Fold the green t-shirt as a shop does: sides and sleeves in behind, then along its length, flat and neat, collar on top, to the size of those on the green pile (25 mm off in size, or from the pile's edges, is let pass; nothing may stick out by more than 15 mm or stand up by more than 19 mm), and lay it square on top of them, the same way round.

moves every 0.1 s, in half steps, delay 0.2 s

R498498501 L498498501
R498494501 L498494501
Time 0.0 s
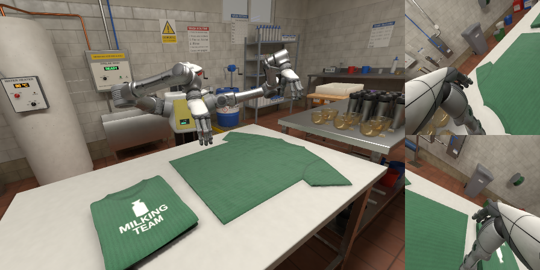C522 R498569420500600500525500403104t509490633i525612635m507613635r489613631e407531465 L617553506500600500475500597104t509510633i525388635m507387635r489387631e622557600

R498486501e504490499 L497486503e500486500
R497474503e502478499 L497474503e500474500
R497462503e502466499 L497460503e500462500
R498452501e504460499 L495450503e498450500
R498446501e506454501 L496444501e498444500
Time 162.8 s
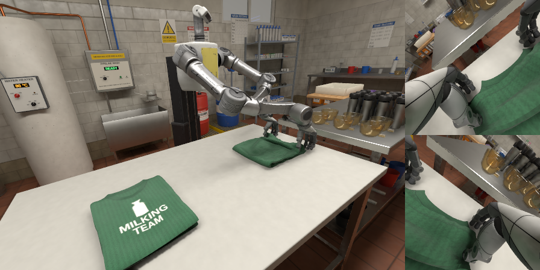C522 R630618475490599494585511551059t512512633i525588635m507588635r489589631e530543454 L602618521489599494411488455059t512487634i525412635m507411635r489411632e614541592

Rt500501500i500501500 Lm500500501
Ri500500501m500500501r500499500 Lt500499499i501500500r500501500
R496506499t500503500i500499500m500500501r500496500 L498506500t500497500i500501500r500503500
R494506499498500501500t500507500i500496500m500498500r500493500 L494506499t500493500i500504500m500502500r500506500
R492506498t501513499i500493499m500497499 L492506498t501487499i500507499m500504499
R491506496497500503500t501518498i499490499m500494499r500496500 L492506498t501483498i500511499m500506499r500504499
R491506496t501515498i499490499m500494499r500496500 L492506498t501485497i499511499m500506499r500504499
R490504498t500510499i500492500m500494500r500495500 L492504498497500503500t500486498i499510499m500507500r500505500
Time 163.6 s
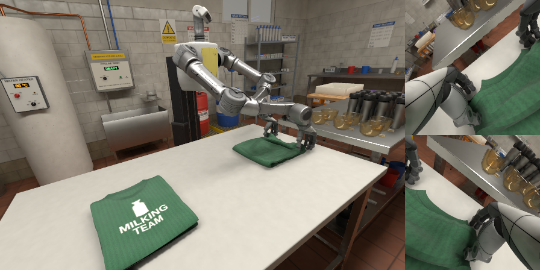C522 R630618475490599494586511551047t514521633i525583635m506585635r489583631e530544454 L602618521490599495411488455047t514479634i525416635m507414635r489417632e613542591

R492504498t500508499i500493500m500494500r500494500 L494504499t500490498i500507499m500506500r500505500
R492504498500500502500t499504500i500496500r500495500 L496502499t499495500i500504500m500505500r500506500
R492504498t499502500i500497500m500496500r500495500 L494502499t499499500m500504500r500506500
R492502498500500502500t499500500i500499500r500496500 L494502499t499502501i500500501m500502501
R492502498t499498501i500500501r500498500 L494502499500500502500m500502501r500504500
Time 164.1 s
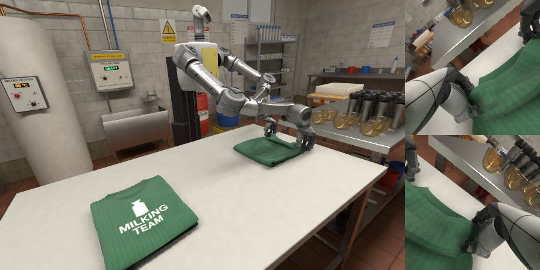C522 R628618474489599493585513550025t516533632i524573634m506577634r489575631e529544453 L600618520488599493412486455024t516466632i524428634m507423634r489425631e613542591

R492504498497500503500t499493502i501503501m500501501r500502500 L494502499t499503501
R492504498t499495502r500502500 L492504498500500502500t499502501i500501500r500502500
R490504498497500503500t500502500i500499500m500499500r500498500 L492504498499500504500t499502501m500501500
R490506498t501510498i500495499m500497499r500496500 L492504498t500497500i500504500m500503500r500501500
R490506498499500504500t501515496i499491498m500495499 L492504498497500503500t500491498i500507499m500504499r500501500
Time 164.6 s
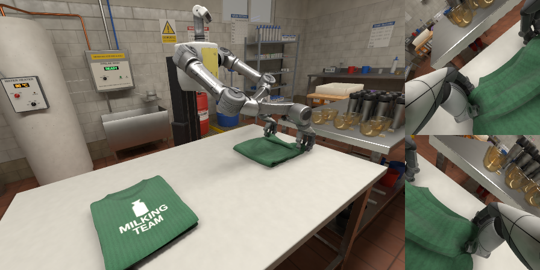C522 R628618473487599492585515550029t515529634i525574635m506576635r489574631e529543453 L599618520487599493412485455024t516467632i524428635m506426635r489430631e613543591

R492504498499500504500t501516495i499491498m500495499r500498500 L492504498t501486497i500509498m500506499r500502500
R492504498497500503500t501513496m500495499r500498500 L494504499500500502500t500488497i499508498m500505499r500502500
R494504499t500510497i500494499r500498500 L494504499500500502500t500489497i499508498m500505499r500503500
R494502499499500504500t500509498i500494499m500496500r500498500 L492504498499500504500t500490497i499508498m500505499r500503500
R492504498499500504500t500509497i499493498r500498500 Lt500490497i499508498m500505499
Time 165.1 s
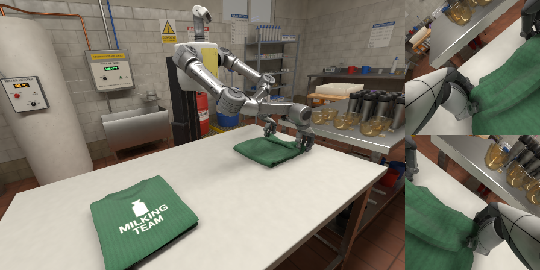C522 R626619472485598490585518550011t517542631i524567634m507571634r489569631e529543453 L598618519484598492412482456012t517460632i524433634m507430635r489433631e613543592

R492504498t500509497i499492498m500496499r500498500 L492504500500500502500t500490497i499509498m500505499r500502500
R490504498498500501500t500509497m500496499r500498500 L492504500500500502500t500489496m500505498
R491504496t500509497r500498500 L490504498t500489496i499509497m499506498r500502500
R491504496500500502500t500510497i499492498 L490506498500500502500t500489496i499509497
R492504498500500502500t500510497m499496499 L492506498t500489497
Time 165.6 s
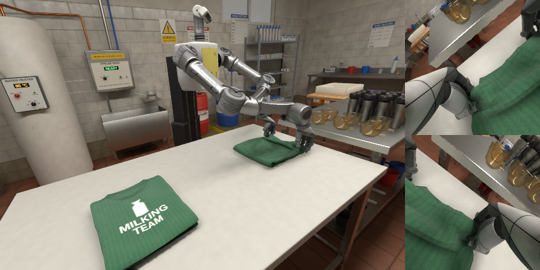C522 R625618471483598489584520550008t518543631i524566634m507568634r489566631e529542452 L597618518482598491413480456009t517458631i524435635m507432634r489436631e612544592

R492506498499500504500t500510497i499491498r500499500 L492504498499500504500t500489496
R493506496t500510496r500498500 L490506498t500489496i499509497r500501500
R491506496t500511496m500496499 L490506498t500488496i499510497m500505499
R489506495498500501500t500511496i499491497 L490506498500500502500t500489496
Rt500511496m500496499r500499500 Lt500488496
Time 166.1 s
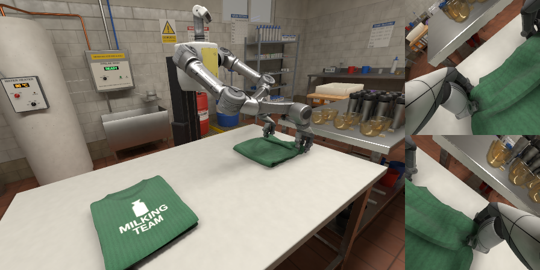C522 R624618471482598489584521550007t518543632i524566635m506567634r489564632e529542452 L596618518481598490413478456008t517458632i524435635m506433635r489438631e612544591

Rt500512496 Lt500488496m500505498
R494506499500500502500t500512496 L496506501500502502500t500488496r500501500
Rt500512496i499490497r500499500 Lt500488496
Rt500512495m500496498 Lt500488496
Rt501512495 Lt501488496i499510497m500505498
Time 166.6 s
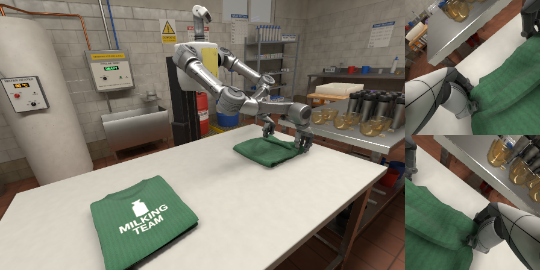C522 R623618471481598488584522550007t518543632i524566635m506567635r489564632e529542452 L595618517480597489413478456008t517458632i524435635m506433635r489439631e612544592

Rt501512496 Lt501488496
Rt500512496m500496499 Lt501488496m500506498
Rt501512496 Lt501487496
Rt501512496r500498499 Lt501487496
Rt501513495m500495498 Lt501487496i499511497
Rt501513495 Lt501487495m500506498r500501500
Rt501513495r500499500 Lt501486495
Rt501513495 Lt501486495i499512496m500507498
Rt501513495 Lt501486495r500501500
Rt501513495 Lt501486495
Rt501513495 Lt501486495
Rt501513495 Lt501485495
Rt501513495 Lt501485495
Rt501513495 Lt501485495
Rt501513495 Lt501485494m499507497r499501500
Rt501513495 Lt501485494
Rt501513495 Lt501485494r500501500
Rt501513495 Lt501485495m500507497
Rt501513495 Lt501485495
Rt501513495 Lt501485495
Rt501513495 Lt501485494
Rt501513495 L496506501t501485494i499512496
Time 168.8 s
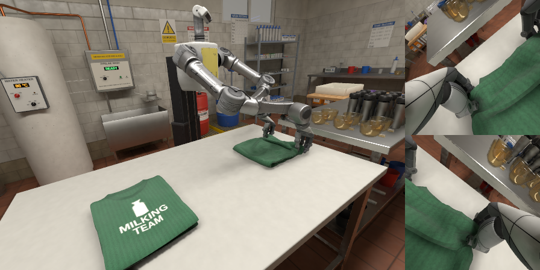C522 R623618471481597488584522550006t518543632i524566635m507566635r489563632e529542452 L595618517480597489413477456007t517458633i525436635m506434636r489442631e612544592

R494502499t501513495 L496504501t501485494e501496496
R494498499t501513495 L496498501t501485494e503492497
R494490499500500502500t501513495 L494490501t501485495
R494480499t501513496i499489497 L494480499500502502500t501485495
R494470499498500501500t501513496 L494470499t501485495
R494466501t501513495r500499500 L492466498498502501500t501485494i498512496m500507497
R494464499499500504500t501514494i499489496m499495498r500498500 L492466498497502503500t501485494
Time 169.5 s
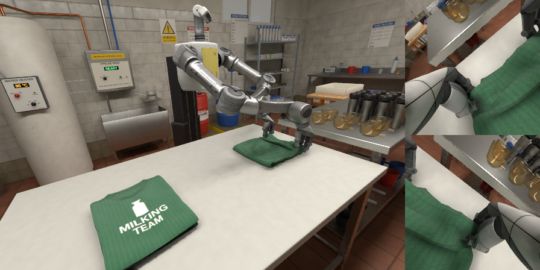C522 R623616470480597488584523550005t518543633i525565635m507566634r489562632e528540450 L594616517479597489413476457006t517458633i525436635m506435636r489442631e613542592

R492464498499500504500t501514494 L492466498499502504500t501485494r500501500
R490464498497500503500t501514494e505476487 L491466496499502504500t501485494
R487466495497500503500t501514495 L487466495t501485494
R483466492497500503500t501514495 L483466494499500504500t501484494i498512496e506484491
R483466492499500504500t501514495 L481466492499500504500t501484494
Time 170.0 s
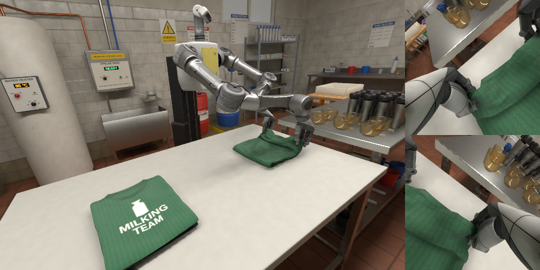C522 R621607469478596486583526549005t517543633i525564635m506565634r489561632e527535446 L592607516476596488413473459006t517458633i525437636m507435635r489443631e615539591

R481466492499500504500t501515494 L481466492497502503500t501484494m499507497
R479468491499500504500t501515494 L481470492499502504500t501484494
R479472491497500503500t501515494 L483474494499502504500t501484494
R483478494t501515494 L485478492t501484494m500507497
R488484497500500502500t501515494 L489486495500500502500t501484494
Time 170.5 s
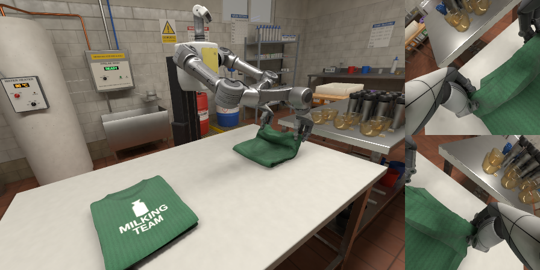C522 R616598466475596485582530549005t517543633i525564635m506565634r489561632e524530441 L588598513473595487413470460006t517458633i526437636m506435635r489443631e615536589

R492492498t501515494 L492492498500500502500t501484494
R498496501500500502500t501515494 Lt501484494
Rt501515494 Lt501484494
Rt501515494 Lt501484494
Rt501515494 Lt501484494
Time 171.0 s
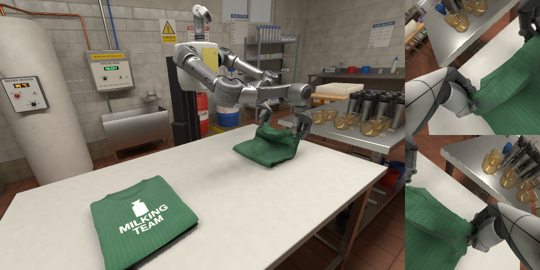C522 R614596465474595484582531549005t517543633i525564635m506565634r489561632e523529440 L586596512472595487414469460006t517458633i526437636m506435635r489443631e615536588

R498498501t501515494 Lt501484494
Rt501515494 Lt501484494
R498496501t501515494 L500496502t501484494
R498494501t501515494 L498494501t501484494
R498490501t501515494 L498490501t501484494
R496484501500500502500t501515494 L496486501498500501500t501484494
R496478501497500503500t501515494 L494480501497502503500t501484494
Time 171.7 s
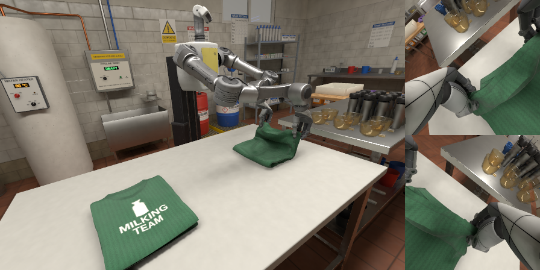C522 R614595465473595484582531549005t517543633i525564635m506565634r489561632e523529440 L586595512472595487414469460006t517458633i526437636m506435635r489443631e615536587

R494474501497500503500t501515494 L494474501t501484494
R492470498497500503500t501515494 L494470499499502504500t501484494e514468493
R491464496497502503500t501515494 L493466496499502506500t501484494e521450489
R491460496497502503500t501515494 L492462498499504506500t501484494e518454492
R490458498499502506500t501515494 L492458498499504504500t501484494e513468497
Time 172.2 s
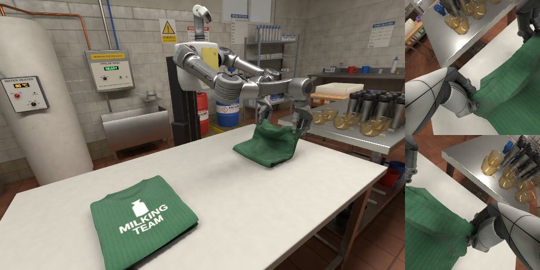C522 R612588464471594482581534548005t517543633i525564635m506565634r489561632e523525438 L584588511468594486414465462006t517458633i526437636m506435635r489443631e618530586

R490456498499502506500t501515494 L492456498497504503500t501484494i498512496e512464494
R491456496497502505500t501515494 L494456499497504505500t501484494e516448493
R491456496t501515494 L494458499499504506500t501484494e514452493
R491456496497502503500t501515495m500495499 L494458499t501483493e510464494
R491458496t501515495 L494458499499504504500t501483493m500507497e510460494
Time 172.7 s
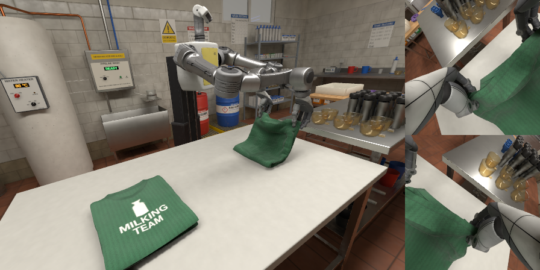C522 R610578462467592481580538546005t517543633i525564635m506565634r489561632e523519435 L582578510464592485414461466006t517458633i526437636m506436635r489443631e622519585

R491458496499502504500t501515494 L495456497t501483493e514444495
R490458498499502504500t501516494i498489497m500494498r500498499 L496456499499504504500t501484494e510450494
R490456498499504504500t501516494 L496458499499504504500t501484494e507464497
R491456496499504504500t501516494i498488496 L498458500499504504500t501484494i497512495
R491456496498506501500t501517494m499494498r500498500 L498456500500504502500t501483493e506460499
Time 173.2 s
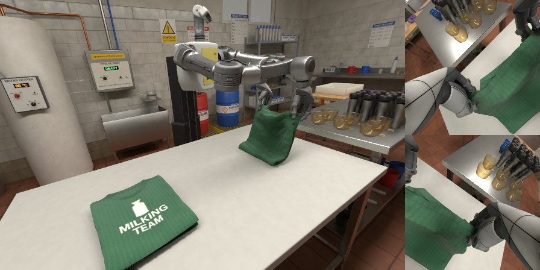C522 R607567461464591481580541543005t517543633i525564636m507564635r489561631e522513433 L581567509461591486415459468006t517458633i526437636m507436635r489443631e624507583

R489456495498506501500t501517493i498488496 L500456500500506502500t501483493e507440497
R489456495500506502500t502517493r500498500 L500458500500508502500t501483494e506448501
R489458493500506502500t502518493r500498499 L500458500500508502500t501483494e505466505
R489458493499508504500t502518493 L502458500500508502500t501483494e503472503
R487462495499510504500t502518493m500494498 L504462501500508502500t501483494
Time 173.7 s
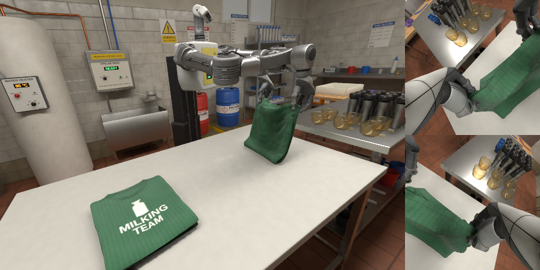C522 R605555458461590482582543538005t517543634i525563636m506564635r489559632e521506431 L581555508459590488414457474006t517458633i524437636m507436635r489443631e625496583

R487460495500510502500t502518493r500498500 L504462501500508502500t501483493
R489460493500510500500t502518493 L504462501500510502500t501483493
R487466493500510500500t502518493 L504466501500510500500t501483493
R485468492500510500500t502518493 L506466499500510498500t501483493
R485468492500512500500t502518493i498487495 L508468500500512498500t501483494
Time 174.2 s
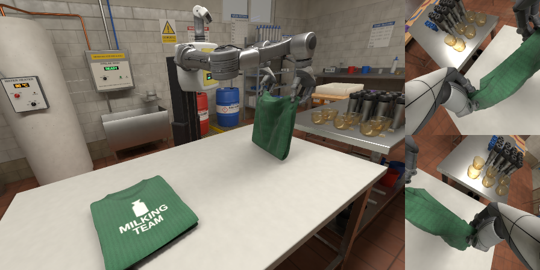C522 R602546456459590486585544530005t517542634i525563636m506563635r489559632e519502429 L583546507457590491412456481005t517458633i524437636m507436635r489443631e626489584

R485468492500514498500t502518493 L510470500499514498500t501483494e501466506
R483468492499516498500t502518493 L513468499499514498500t501483494e499448506
R481468492499516498500t502518493 L513468499500514498500t501483493r500501500e499454506
R481470492501516496500t502518493 L513470499501514496500t501483493i499513495m500507497
R482472490501518496500t502518493 L515472497499516496500t501483493
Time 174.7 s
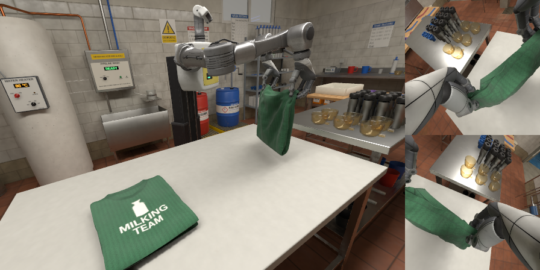C522 R598539454459591490588542520005t517542634i525563636m506563635r489559632e514498427 L586539507458591496410458491005t517458634i524437636m507436635r489443631e626479585

R482474490501520496500t502518493 L517474496499516496500t501483493
R481476492501520496500t502518493i498488496 L517478496499516496500t501483493
R481480493501520496500t502518493 L517480496499518496500t501484494
R481482493499518496500t502518493 L518482494499518496500t501484494
R481486493499518496500t502518493m500494497 L518486494499518496500t501484494
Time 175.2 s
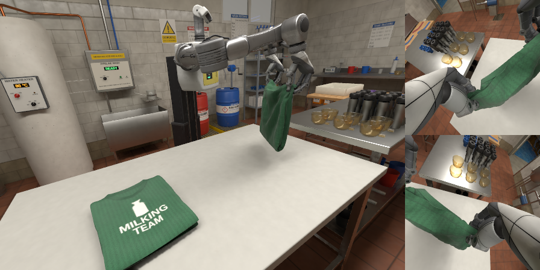C522 R593533451462592498592538505004t517542634i525563636m506563635r489559632e507495424 L591533505461592502408461505005t517458633i525437636m507436635r489444631e626475586

R481486493499520496500t502518493 L518488494499518496500t501484494
R481486493500520498500t502518493 L518488492499518496500t501483494
R481486495499520498500t502518493 L518488492497518495500t501483494
R481488495499520496500t502518493 L519488490497518495500t501483493
R479488495499522496500t502518493 L519488488497520493500t501483493
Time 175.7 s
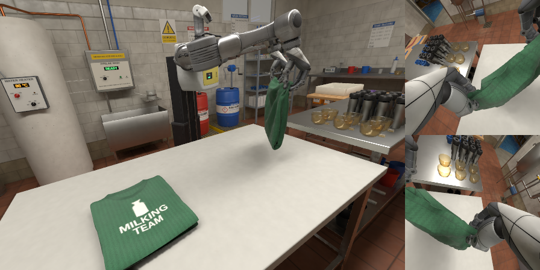C522 R589530448465594504593535488004t517542634i525563636m507563635r489558632e500493422 L596530502466594508409465521005t517458633i525437636m507436635r489444631e626474587

R478490497499522496500t502518493 L519490488497520493500t501483493
R480490497499522496500t502518493 L520492486497520495500t501484493
R482490498499522496500t502518493e480490497 L522492485497522495500t501484493
R482492498497522495500t502518493 L520492486497522495500t501484494
R482492500497520495500t502518493 L520492486497518495500t501484494
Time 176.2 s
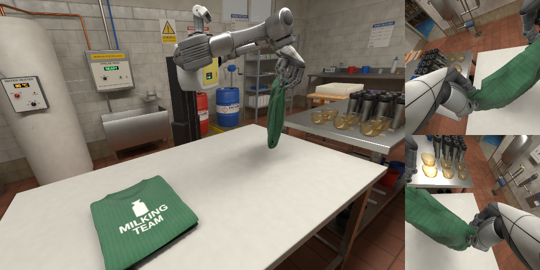C522 R584528447471595510590531469004t517543634i525563636m507563635r489558632e493491421 L602528498472595512413470538005t517458633i525437636m507436635r489444631e626474587

R483494502499518498500t502518493 L515494487497516497500t501484494
R487496501499516498500t502518493 L513496489497514497500t501483494
R489498502499512498500t502518493 L510498492499512498500t501483494
R491496502499510498500t502518493 L510498494499510498500t501483494
R493496503499508498500t502518493 L507496497499508498500t501484494
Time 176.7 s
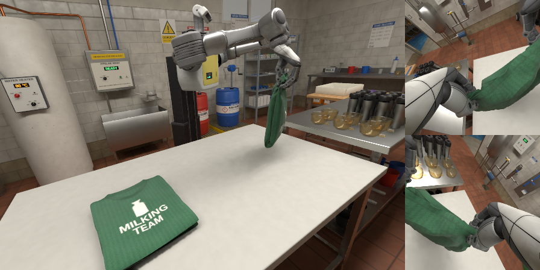C522 R581527446476596513585527455004t517543634i525563636m507563635r489558632e488490420 L606527494477596514418473551005t517458633i525437636m507436635r489444631e626475586

Rt502518493 L502496500t501484493
R497498505500502500500t502518493 L500498502t501484493
Rt502518493 L500498502498500500500t501484494
Rt502518493 Lt501484494
Rt502518493 Lt501484494
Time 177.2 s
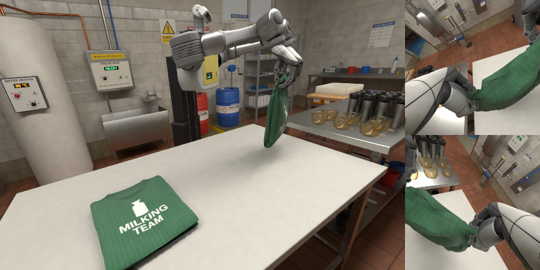C522 R580527446478597513583526451004t517543634i525563636m507563635r489558632e487490420 L607527493479597514420474554005t517458633i525437636m507436635r489444631e626475586

Rt502518493 Lt501483494
Rt502518493 Lt501483494
R499496504t502518493 Lt501483494
R501496504t502518493 L499498506t501484494
R501496504t502518493 Lt501484493
Rt502518493 Lt501484493
Rt502518493 Lt501484494
Rt502518493 Lt501484494
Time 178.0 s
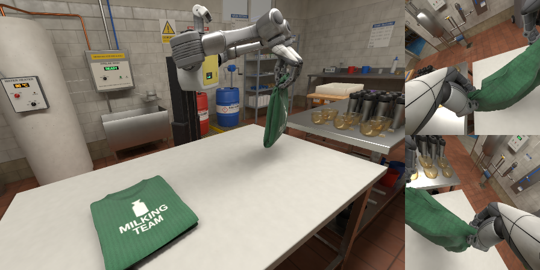C522 R580527446478597513583526451004t517543634i525563636m507563635r489558632e488490420 L607527493479597514420474554005t517458633i525437636m507436635r489444631e626475587

Rt502518493 Lt501484494
Rt502518493 Lt501483494
Rt502518493 Lt501483494
Rt502518493 Lt501483494
Rt502518493 Lt501484494
Rt502518493 Lt501484493 B500499500
Rt502518493 Lt501484493 B498495498
Rt502518493 Lt501484494 B495489495
Rt502518493 Lt501484494 B492482492
Rt502518493 Lt501484494 B490475490
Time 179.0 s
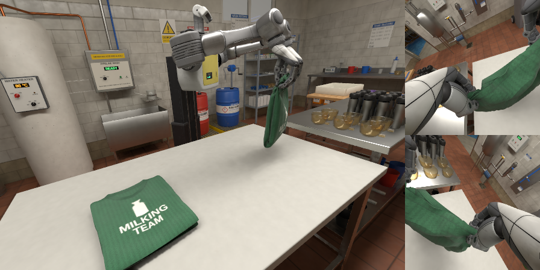C522 R579527445477597513583526451004t517543634i525563636m507563635r489558632e485490419 L607527493478597514420474554005t517458633i525437636m507436635r489444631e624475584

Rt502518493 Lt501483494 B487468487
Rt502518493 Lt501483494 B485462484
Rt502518493 Lt501483494 B482457482
Rt502518493 Lt501484493 B480452480
Rt502518493 Lt501484493 B478448478
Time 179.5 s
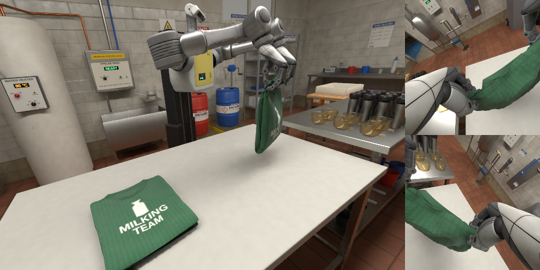C522 R559527431478597514581526447004t517543634i525563636m507563635r489558632e462490407 L589527477479597515423474558005t517457633i525437636m507436635r489444631e609475566

Rt502518493 L495496503t501484493 B476444476
Rt502518493 Lt501484494 B474440474
Rt502518493 Lt501484494 B473437473
Rt502518493 Lt501484494 B473435472
Rt502518493 Lt501483494 B472434472
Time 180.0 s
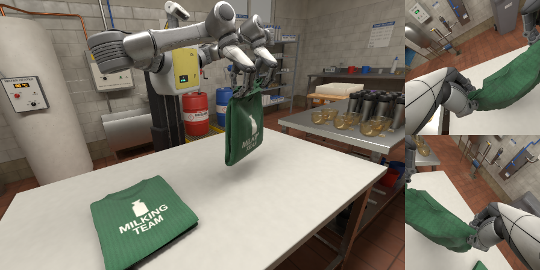C522 R520527407479597516576526440004t517543634i525563636m507563635r489558632e420490391 L554527450481597517428474565005t517458633i525437636m507436635r489444631e581475536

Rt502518493 Lt501483494 B471433471
R501496506t502518493 Lt501483494 B471433471
Rt502518493 Lt501484494 B472433472
Rt502518493 Lt501484494 B473435473
Rt502518493 Lt501484494 B473437473
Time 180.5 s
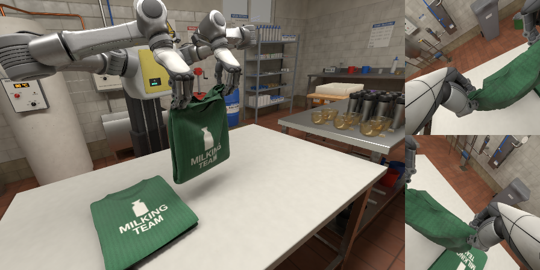C522 R471527382481597518569526433004t517543634i525563636m507563635r489558632e370490377 L509527421483597519435474572005t517457633i525437636m507436635r489444631e545475504

Rt502518493 Lt501484494 B474440474
Rt502518493 Lt501484494 B476443476
Rt502518493 Lt501484494 B478447478
Rt502518493 Lt501484494 B480452479
Rt502518493 Lt501484494 B482456481
